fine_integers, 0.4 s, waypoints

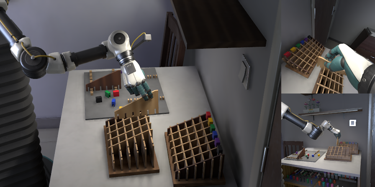R 415 -695 229, 35 -21 -91, -39 -92 6, 0, tips 15 38 124, 24 52 125, 6 54 125, -10 43 56, -22 42 51. Base. Camera -268 -1842 1067, 42 74 -53, 87 -50 -1
41522,-69454,22919,28899,-5638,5865,0,1452,3822,12399,2390,5247,12531,555,5368,12525,-995,4341,5574,-2179,4179,5106,0,0,0

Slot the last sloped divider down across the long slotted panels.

41417,-69497,22914,28909,-5644,5856,0,1597,5425,11802,2164,4425,12242,524,4635,12142,-1007,4369,5553,-2141,4179,5106,-2667,-4989,-303
